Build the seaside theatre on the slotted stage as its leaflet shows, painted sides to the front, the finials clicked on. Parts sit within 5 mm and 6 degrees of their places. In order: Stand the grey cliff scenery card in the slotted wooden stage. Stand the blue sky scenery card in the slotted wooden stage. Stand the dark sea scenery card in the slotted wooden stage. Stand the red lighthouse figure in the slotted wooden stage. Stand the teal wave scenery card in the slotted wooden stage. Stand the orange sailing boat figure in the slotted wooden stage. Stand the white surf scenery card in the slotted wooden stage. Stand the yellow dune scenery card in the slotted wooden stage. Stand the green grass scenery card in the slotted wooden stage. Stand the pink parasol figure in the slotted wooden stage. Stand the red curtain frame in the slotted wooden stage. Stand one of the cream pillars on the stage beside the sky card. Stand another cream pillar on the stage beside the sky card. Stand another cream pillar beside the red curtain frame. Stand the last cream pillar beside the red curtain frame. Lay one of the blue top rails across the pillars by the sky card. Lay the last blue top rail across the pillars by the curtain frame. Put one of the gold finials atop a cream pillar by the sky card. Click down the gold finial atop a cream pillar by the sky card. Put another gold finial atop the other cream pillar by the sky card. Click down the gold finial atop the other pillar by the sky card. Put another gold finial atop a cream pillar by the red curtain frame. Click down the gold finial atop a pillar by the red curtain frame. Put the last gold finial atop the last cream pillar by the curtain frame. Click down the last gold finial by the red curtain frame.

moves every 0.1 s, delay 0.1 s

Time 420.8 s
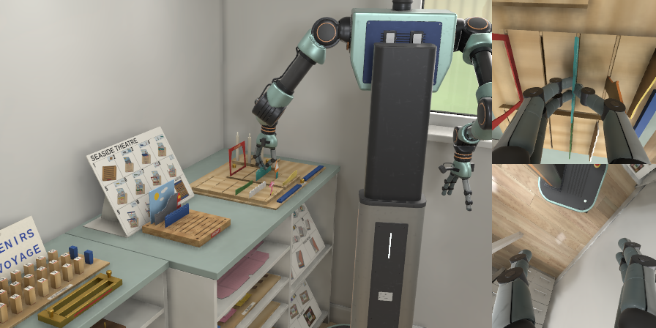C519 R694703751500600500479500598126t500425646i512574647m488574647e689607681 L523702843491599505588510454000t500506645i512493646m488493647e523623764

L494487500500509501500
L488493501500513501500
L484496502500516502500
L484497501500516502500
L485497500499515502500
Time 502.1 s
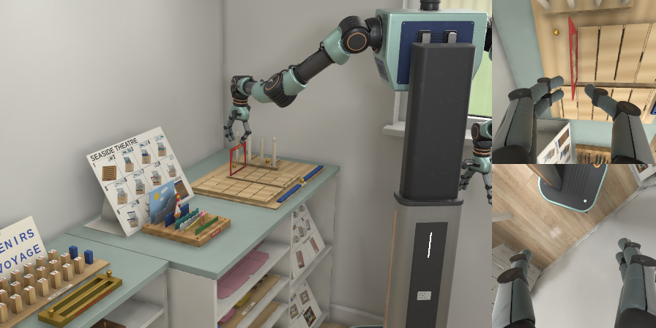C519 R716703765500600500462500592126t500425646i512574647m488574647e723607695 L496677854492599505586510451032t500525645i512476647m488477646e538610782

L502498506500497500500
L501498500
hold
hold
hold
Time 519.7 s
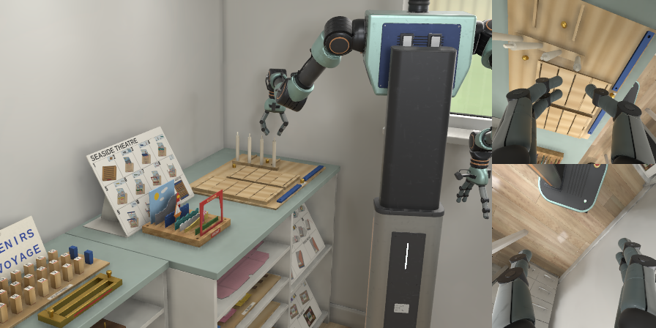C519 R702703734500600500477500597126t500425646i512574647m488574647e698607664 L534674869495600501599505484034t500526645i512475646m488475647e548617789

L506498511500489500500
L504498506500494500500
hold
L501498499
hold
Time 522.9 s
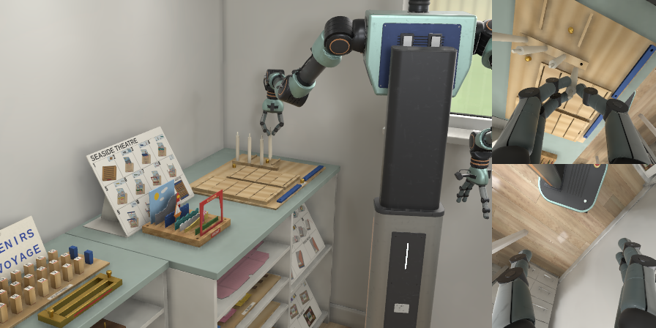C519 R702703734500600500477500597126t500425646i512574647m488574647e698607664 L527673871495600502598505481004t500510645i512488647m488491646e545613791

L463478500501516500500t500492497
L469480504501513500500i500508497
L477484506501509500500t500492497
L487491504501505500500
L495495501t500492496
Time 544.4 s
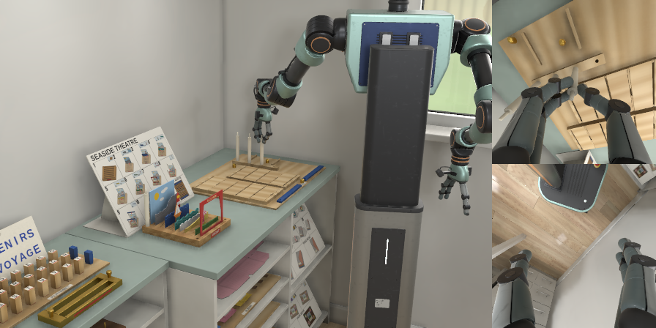C519 R688703741500600500478500597126t500425646i512574647m488574647e684607671 L522685879496600504561506421004t500512645i512491646m488491647e537617798

L500480498500501500500
L497482497500505500500
L494488495500509500500
L489494492500513500500
L486497491500516500500
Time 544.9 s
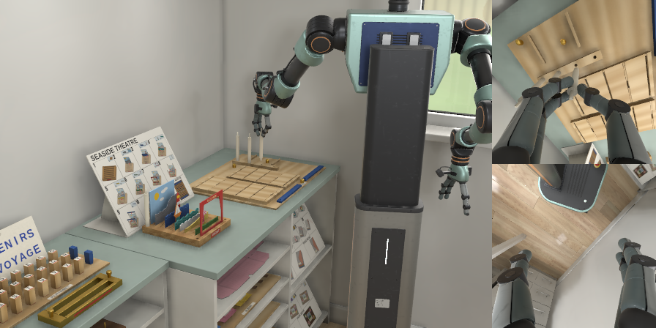C519 R688703741500600500478500597126t500425646i512574647m488574647e684607671 L521678878497600505554506416004t500512645i512491647m488492647e533617796

L485498490500516500500
L486498491501515500500
L488498492501512500500
L492498493500508500500
L496498496
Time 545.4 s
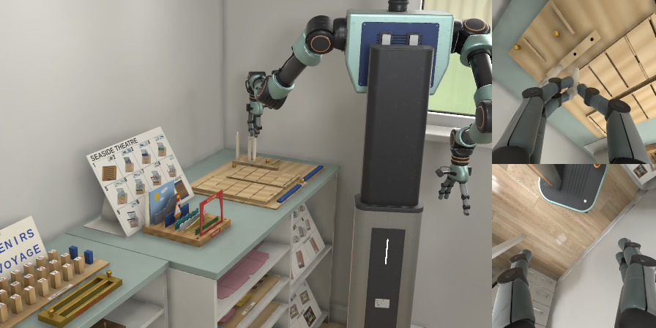C519 R688703741500600500478500597126t500425646i512574647m488574647e684607671 L513678874498600506531506405004t500512645i512491647m488492647e527617791

hold
hold
hold
hold
B500500506
B499499517
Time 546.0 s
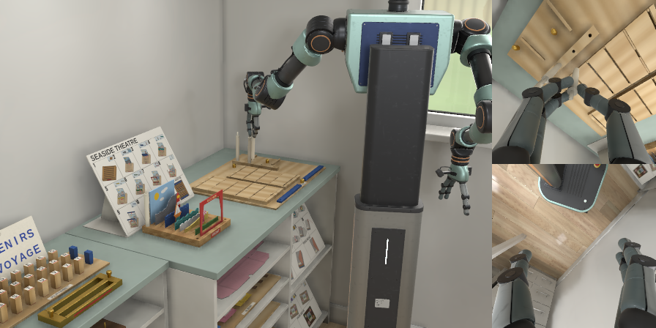C519 R688703741500600500478500597126t500425646i512574647m488574647e685607672 L513678873498600506530506405004t500512645i512491647m488492647e527617791

B498498531
B497497543
B497496553
B497495563
B497495570
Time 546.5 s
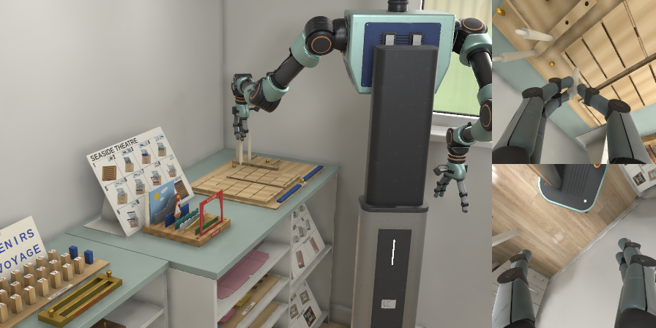C519 R687703749500600500464500593126t500425646i512574647m488574647e694607681 L494678855497600505543506410004t500512645i512491647m488492646e519617773

B496495575
B496495578
B496495580
L501498499 B496495579
B496495577
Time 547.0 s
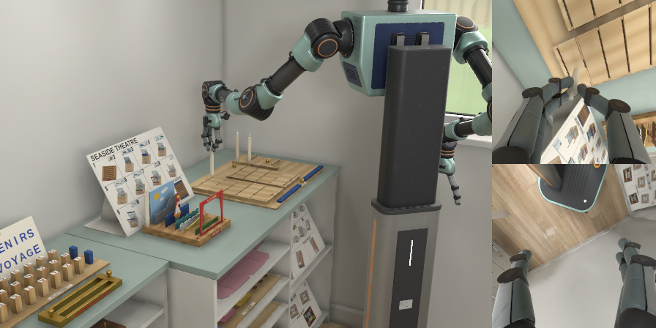C519 R680703764500600500440500580126t500425646i512574647m488574647e706607701 L466678812496600505566506425004t500512645i512491647m488492646e512617740

B496495571
B497495565
B497496556
B498497545
B498498532
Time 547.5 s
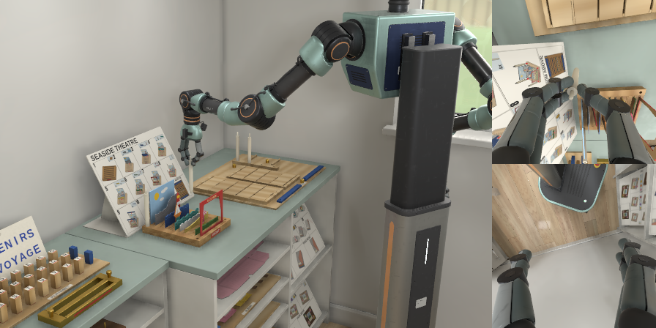C519 R672703775500600500423500563126t500425646i512574647m488574647e712607718 L452677771495600503582506443004t500512645i512491647m488492646e514617714

B499499521
hold
hold
hold
hold
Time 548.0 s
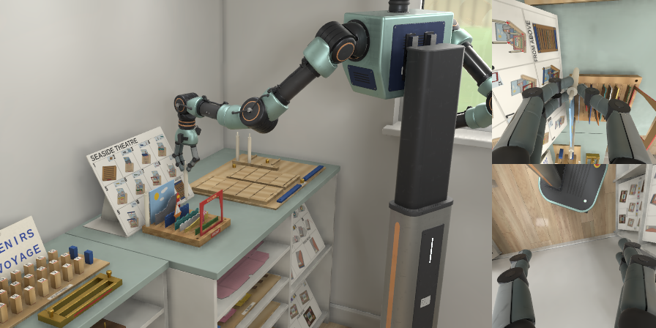C519 R669703776500600500420500559126t500425646i512574647m488574647e712607721 L450678762495600503585506447004t500512645i512491647m488492646e515617709

hold
hold
L499499496500503500500
L496500493500507500500
L493500490500511500500
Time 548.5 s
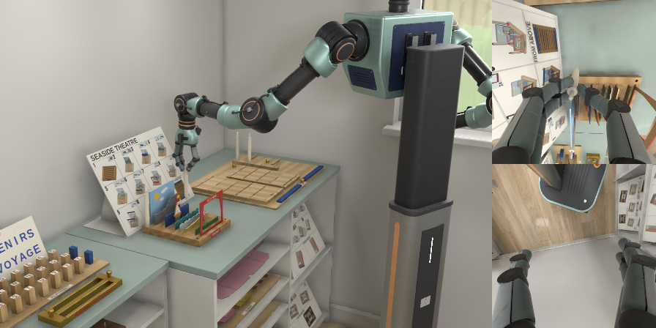C519 R670703777500600500420500559126t500425646i512574647m488574647e712607721 L450678761495600503583506444004t500512645i512491647m488492646e514616709

L492500488500514501500
L491501486500517501500i500508496m500507497
L492502487500517500500
L492502488500514500500
L494502491500510501500
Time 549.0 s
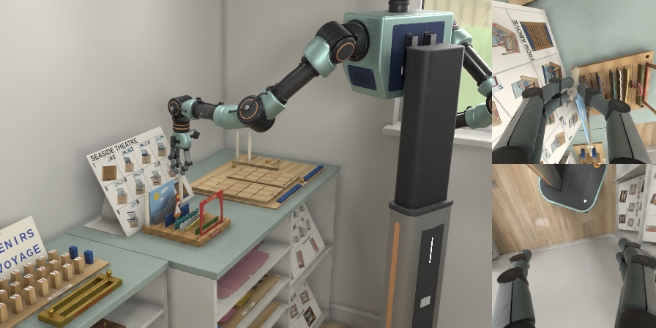C519 R670703776500600500420500559126t500425646i512574647m488574647e712607721 L445679755496600504565506424004t500512645i512492646m488492646e512614706

L497501494500506501500
L499500497500503500500
hold
hold
hold
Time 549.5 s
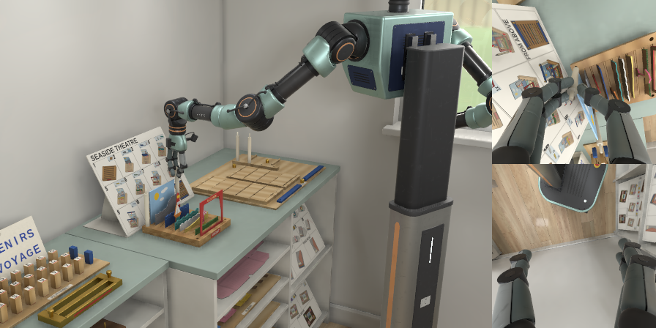C519 R670703777500600500420500559126t500425646i512574647m488574647e712607721 L443680753496600505559507420004t500512645i512492646m488492646e511613706

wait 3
L501501499
L500502499
L500502500
L501501501
hold
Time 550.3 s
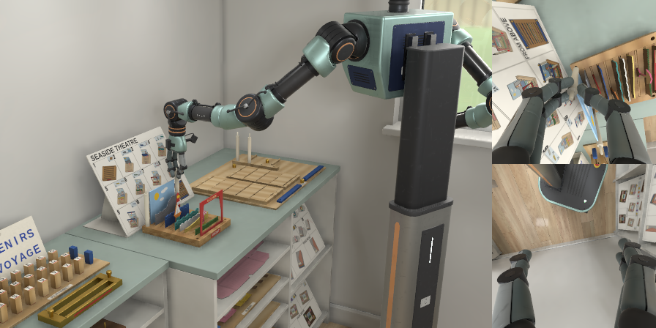C519 R670703776500600500420500559126t500425646i512574647m488574647e712607721 L443681753496600505559506420004t500512645i512492646m488492646e511613706

L501499500
hold
hold
hold
Li500507497
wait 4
L501500500
L501502500
L502504500
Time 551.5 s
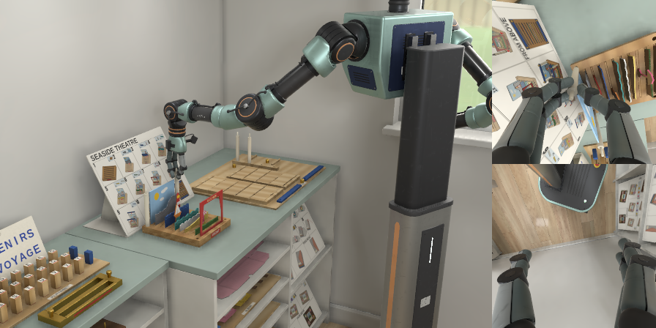C519 R670703776500600500420500559126t500425646i512574647m488574647e712607721 L443682753496600505559507420004t500512645i512492646m488492646e511613707

L502505500
L501505500
L501504500
L501504499
L501505499
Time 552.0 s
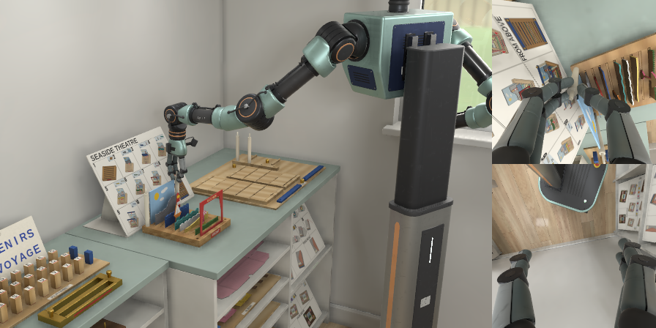C519 R670703777500600500420500559126t500425646i512574647m488574647e712607721 L443685754496600505559506420004t500512645i512492646m488492646e512614708

L501503500
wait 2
Lt500495499i500503499m500503499
L501499499t500500501i500501500m500501500
Lt500502500i500499500m500498500
Lt500503500i500497500m500497500
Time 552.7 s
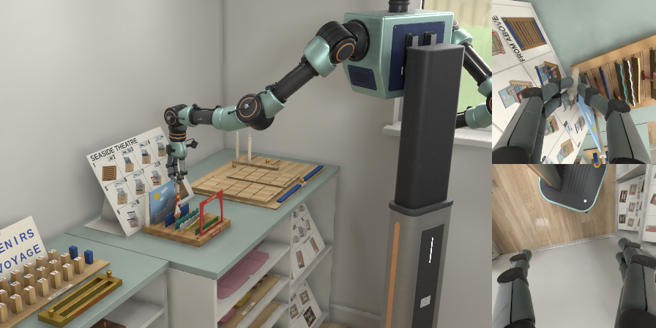C519 R670703776500600500420500559126t500425646i512574647m488574647e712607721 L443686754496600505559507420005t500513646i512491647m488491647e512614708

Lt500503499i500496500m500496500
Lt500508500i500490500m500489500
Li500490500
Lt500504500
Lm500497500
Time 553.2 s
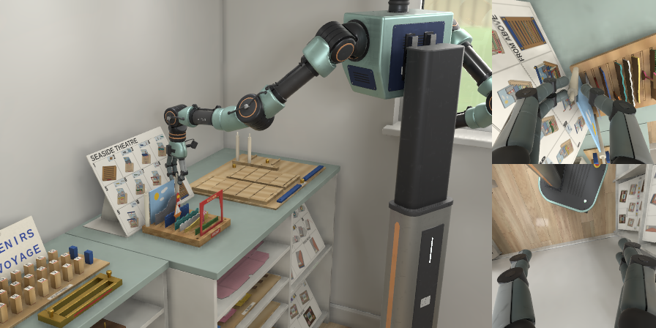C519 R670703777500600500420500559126t500425646i512574647m488574647e712607721 L443686753496600505559506420023t500521645i512481646m488481647e512614708

Li500499500
L501495500
L501488500
L501481499
L501477499
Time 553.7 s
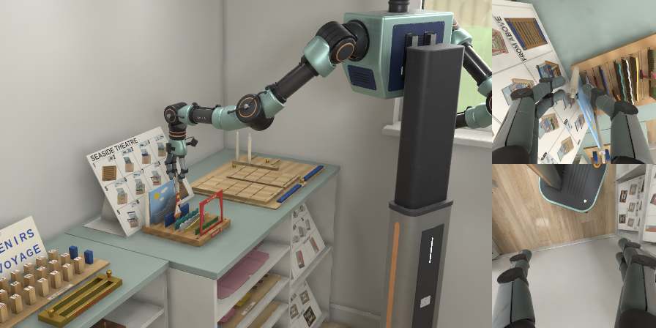C519 R670703777500600500420500559126t500425646i512574647m488574647e712607721 L443682753495600505559507420025t500521645i512479647m488480647e511614707

L502479500500497500500
L502485501500491500500
L502491502500486500500
L503494503500483500500
L503496505500481500500
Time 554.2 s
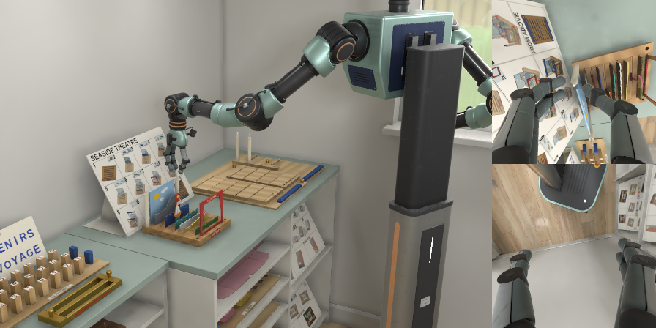C519 R670703776500600500420500559126t500425646i512574647m488574647e712607721 L444675754495600504572507431025t500521645i512479647m488480647e511613705

L504497505500480499500
L504497504501480499500
L503496504500481500500
L503496504500481500500
L503495505500481500500
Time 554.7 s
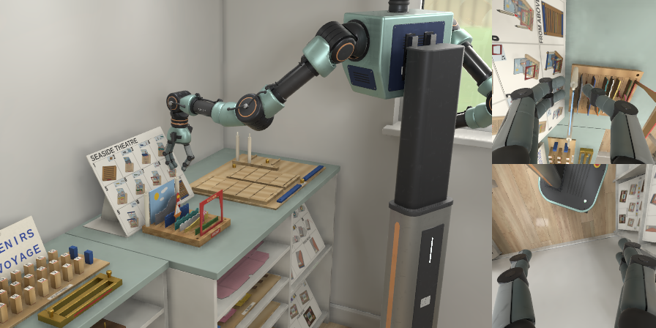C519 R670703776500600500420500559126t500425646i512574647m488574647e712607721 L445674757494600502592506461025t500521645i512479647m488480647e511613707

L503496504500485500500
L503497503500489500500
L503498501500493500500
L502498500
hold
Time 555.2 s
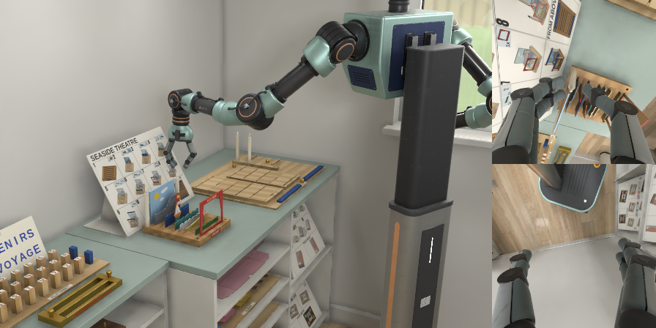C519 R670703777500600500420500559126t500425646i512574647m488574647e712607721 L446673758494600501598506479025t500521645i512479647m488480647e512614708

hold
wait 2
B503498493
B507493480
B512488465
B517483452
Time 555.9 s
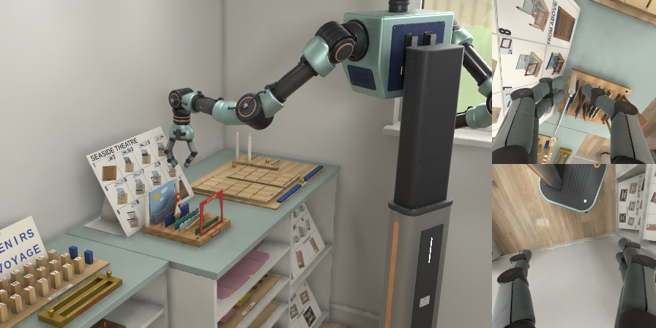C519 R672703776500600500422500562126t500425646i512574647m488574647e713607720 L447673766495600502597506475025t500521645i512479647m488480647e512614718

B521479441
B524476432
B526474425
B526473423
B525473424
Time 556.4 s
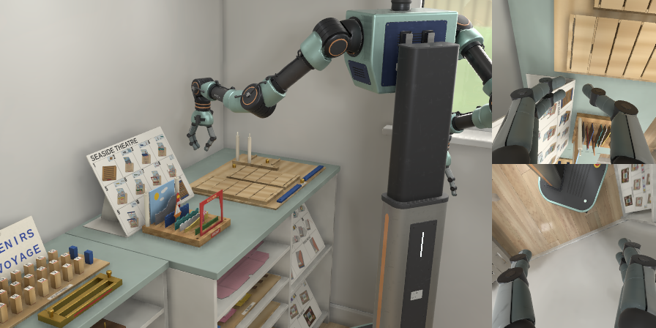C519 R688703782500600500438500579126t500425646i512574647m488574647e714607717 L467673824495600503588506453025t500521645i512479647m488480647e519614764

B524475428
B522477434
B519481444
B515485456
B510490470
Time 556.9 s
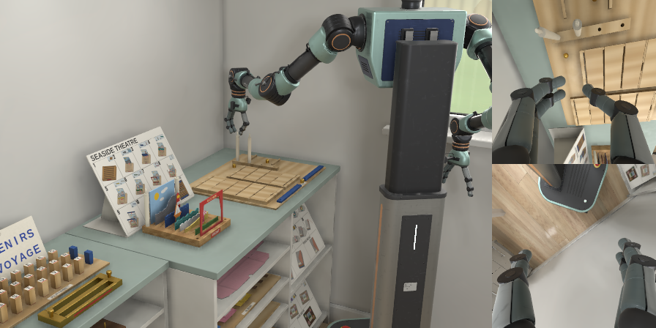C519 R705703783500600500459500591126t500425646i512574647m488574647e715607713 L501673876495600503575506434025t500521645i512479647m488480647e535614802

B505495485
hold
hold
hold
hold
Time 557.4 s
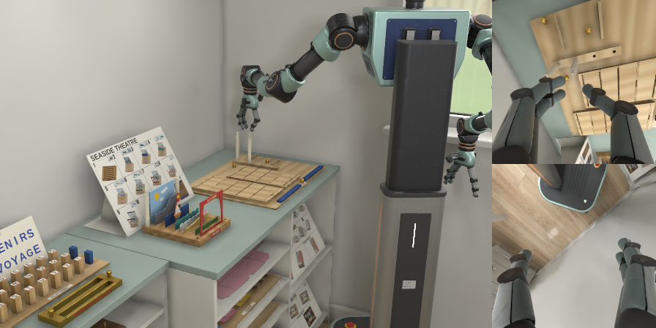C519 R708703782500600500462500593126t500425646i512574647m488574647e715607712 L507673882496600504572506431025t500521645i512479647m488480647e537614806

hold
hold
hold
hold
hold
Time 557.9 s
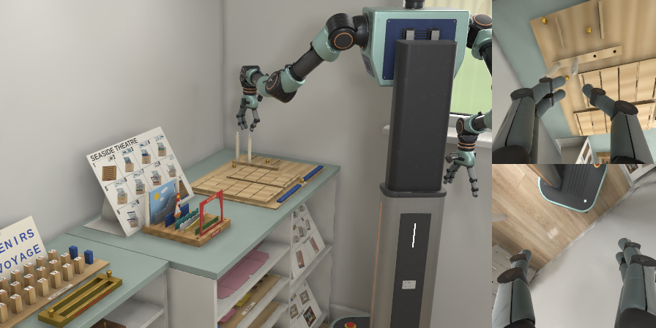C519 R708703782500600500462500593126t500425646i512574647m488574647e715607712 L507673883496600504572506431025t500521645i512479647m488480647e537614806

L501499500500496500500t500505500i500496500m500495500
L502499501500492500500
L503499502500487500500i500496500m500496500
L503498502500484500500
L503498502500481500500
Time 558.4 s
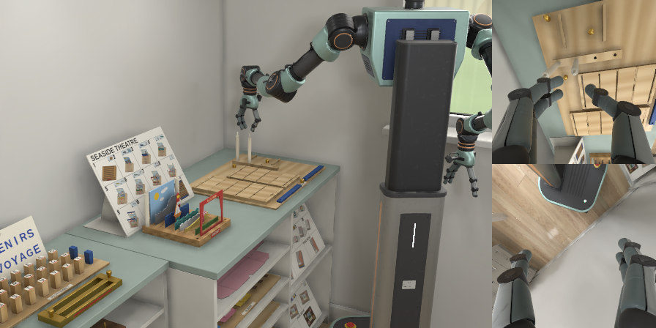C519 R708703782500600500462500593126t500425646i512574647m488574647e715607712 L507673883496600503581505441034t500526645i512475647m488475647e538613807

L503499502500480500500
L503500502500480500500
L503499502500480500500
L503498502500480500500
L503499502500481500500
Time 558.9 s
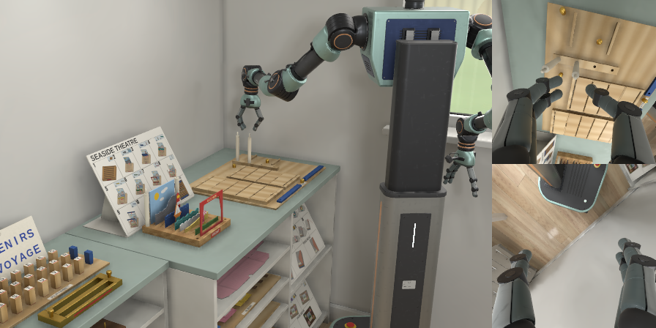C519 R708703782500600500462500593126t500425646i512574647m488574647e715607712 L508673885495600501596505473035t500526645i512475647m488475647e540613810

L503499501500484500500
L503499501500489500500
L502498500500493500500
hold
hold
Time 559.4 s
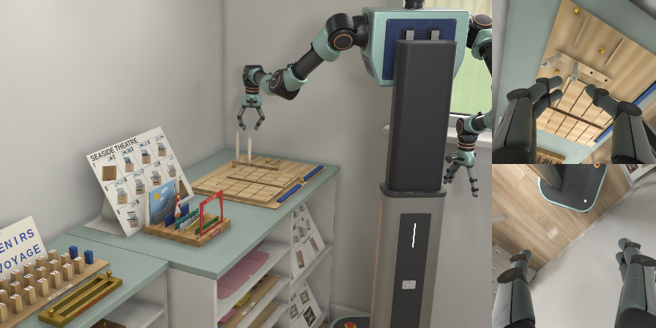C519 R708703782500600500462500593126t500425646i512574647m488574647e715607712 L509673886495600500600505495035t500526645i512475647m488475647e541613812

hold
hold
L501499499
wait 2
L501507499t500496500i500505500m500506500
L501515500
L501522500501499501500t500496500i500505500
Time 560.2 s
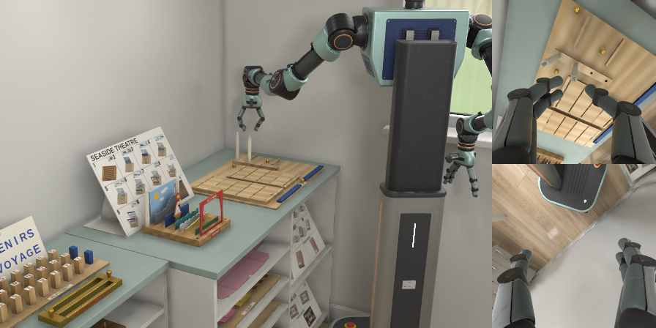C519 R708703782500600500462500593126t500425646i512574647m488574647e715607712 L509677886495600500600505495029t500524645i512478647m488479647e542613813

L501524500t500496500i500505500m500506500
L502523499t500496500i500505500m500506500
L501515500t500496500i500505500m500506500
L501507499t500496500i500505500m500506500
L501501499t500496500i500505500m500506500
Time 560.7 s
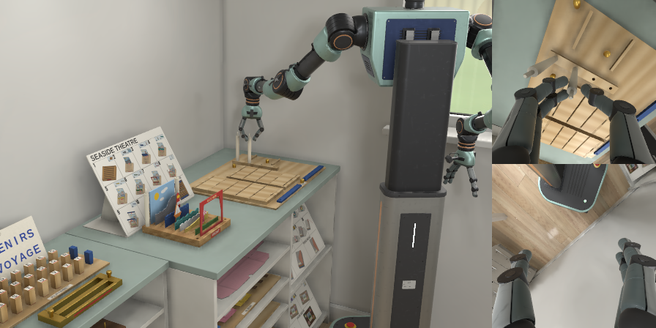C519 R708703782500600500462500593126t500425646i512574647m488574647e715607712 L509687886495600500600505496016t500518645i512485647m488486647e545613814

Lt500496500i500505500m500506500
Lt500496500i500505500m500506499
Lt500496500i500505500m500506499
Lt500500501i500501500m500502500
Lt500496498i500503498m500502499
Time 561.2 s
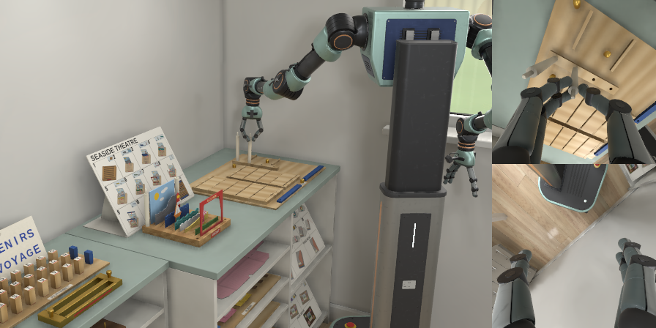C519 R708703782500600500462500593126t500425646i512574647m488574647e715607712 L510686886494600501600506496007t500515646i512490647m488493647e545613814

Lt500492496i500506497m500505497
L500495499t500489495i500508497m500507497
L500490499t500491496i500508497
L501483499
L501479498500501500500i500509496
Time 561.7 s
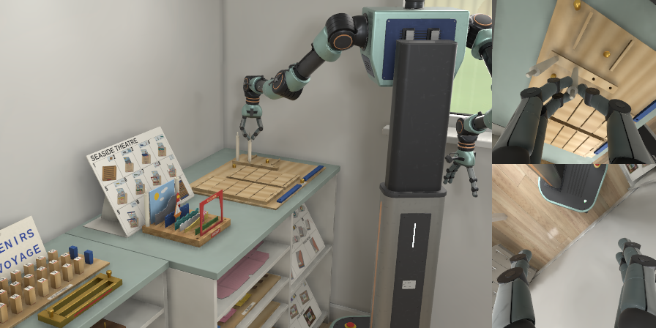C519 R708703782500600500462500593126t500425646i512574647m488574647e715607712 L509683886494600501600506496003t500513645i512490647m488495646e544614813

L499479496500505500500
L496482493500509500500m500504498
L493483490500513500500
L490484487500515500500
L489484486500516500500
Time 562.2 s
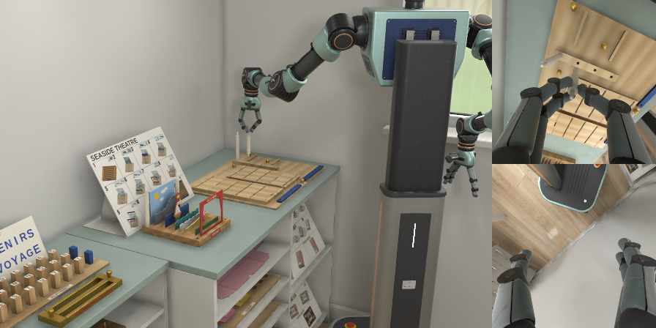C519 R708703782500600500462500593126t500425646i512574647m488574647e715607712 L507674883494600502598506479003t500513645i512490646m488495646e539614808

L489484485500516500500
L490484487500515500500
L491485488500513500500
L493488490500510500500
L495491492500506499500
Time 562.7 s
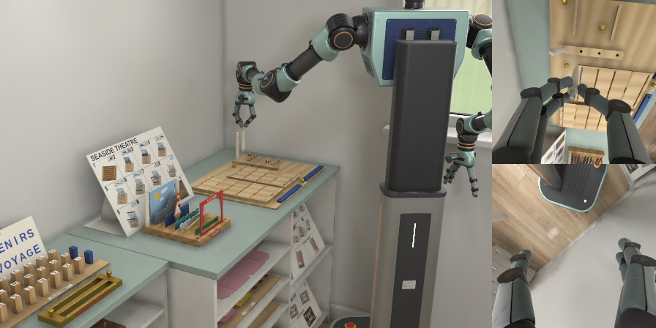C519 R708703782500600500462500593126t500425646i512574647m488574647e715607712 L501667877495600503589506455003t500513645i512490646m488495646e531612800

L497494495500503499500
L500497498
hold
hold
B500500502
B499500509
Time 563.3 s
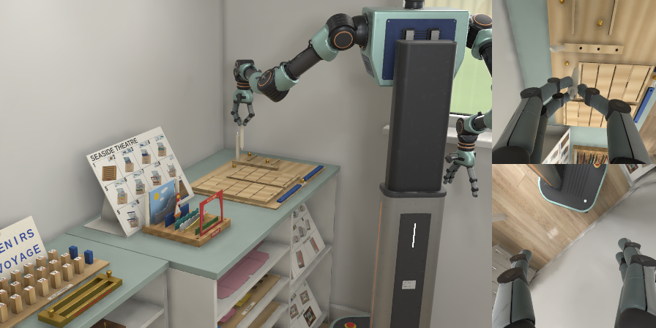C519 R708703782500600500462500593126t500425646i512574647m488574647e715607713 L500666876496600503588506453003t500513645i512490646m488495646e530611799

B498501520
B496501532
B495502543
B494502551
B494503560
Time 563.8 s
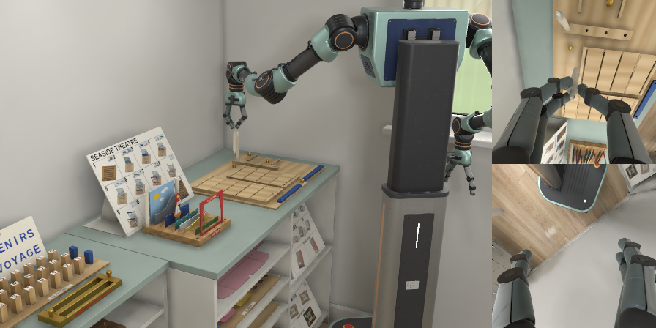C519 R704703787500600500453500588126t500425646i512574647m488574647e719607719 L488666858495600503593506462003t500513645i512490646m488495646e525611782

B493502566
B492502572
Lt500491496m500503499 B491502578
B491503582
B491503583
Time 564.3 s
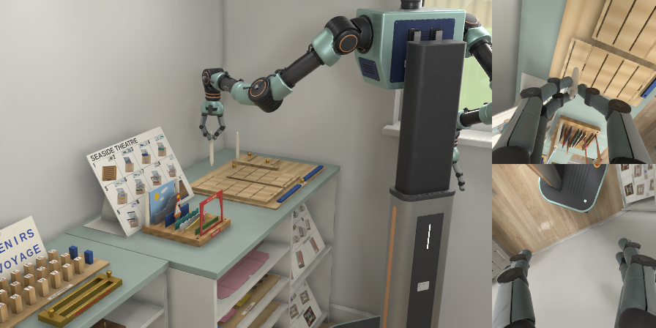C519 R694703797500600500432500573126t500425646i512574647m488574647e726607736 L467666811495600502599505487003t500512645i512490646m488495646e522611745

B491503584
B492503580
B492503578
B492502574
B492502570
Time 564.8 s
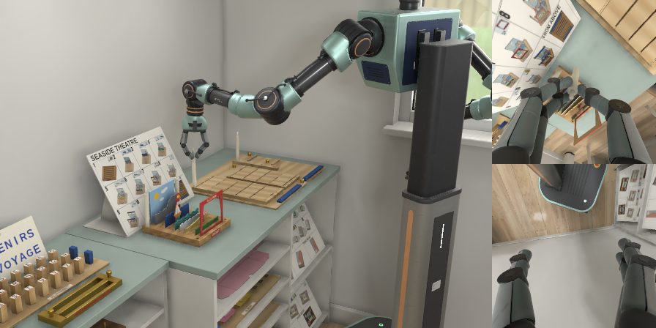C519 R678703804500600500414500550126t500425646i512574647m488574647e727607755 L457666752495600500598505517003t500512644i512490646m488495646e529611706

B493502562
B494502554
B495502543
B497502534
B498501523
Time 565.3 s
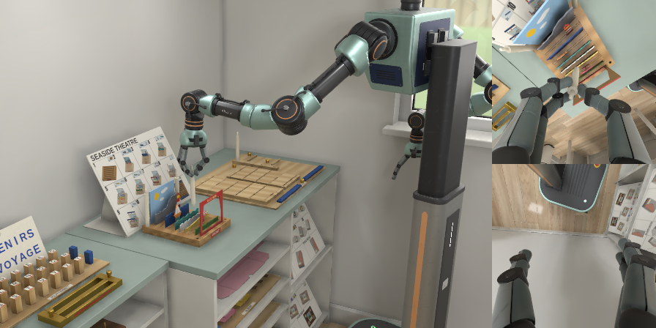C519 R668703807500600500405500532126t500425646i512574647m488574647e725607767 L461666711494600499593505536003t500512644i512490646m488495646e539611682

B499500512
hold
hold
hold
hold
